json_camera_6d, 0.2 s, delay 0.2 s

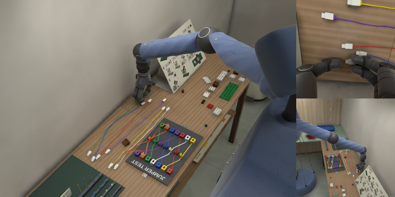R -26 -11 2073, 1 72 70, -56 58 -59, 25, tips 0 -23 159, 15 24 160, -15 26 162. Base. Camera 1445, -1 -72 -69
{"arm": {"position": [-0.026, -0.011, 2.073], "rotation": [0.830, 0.385, -0.402, -0.557, 0.581, -0.593], "gripper": 0.025, "thumb": [0.000, -0.023, 0.159], "index": [0.015, 0.024, 0.160], "middle": [-0.015, 0.026, 0.162]}, "base": [0.000, 0.000, 0.000]}

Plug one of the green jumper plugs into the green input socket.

{"arm": {"position": [-0.026, -0.022, 2.062], "rotation": [0.830, 0.384, -0.404, -0.558, 0.582, -0.592], "gripper": 0.022, "thumb": [0.000, -0.023, 0.159], "index": [0.015, 0.021, 0.161], "middle": [-0.015, 0.021, 0.160]}, "base": [0.000, 0.000, 0.000]}
